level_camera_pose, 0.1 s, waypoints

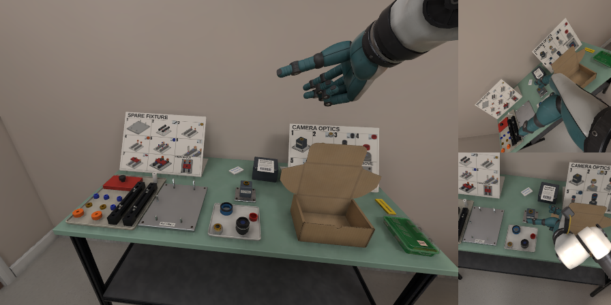R 131 45 392, -74 43 53, 67 33 66, 96, tips 15 -12 123, 23 106 124, 6 106 125, -10 40 66, -22 39 59. Base. Camera 1419, 2 45 89, 100 -4 0
R533511348426543553567533566096t500500500i500500500m500500500r500500500l500500500 B500500500

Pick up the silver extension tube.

R532511348427543552567533566096i499500500m499500500l500500501 B512467602
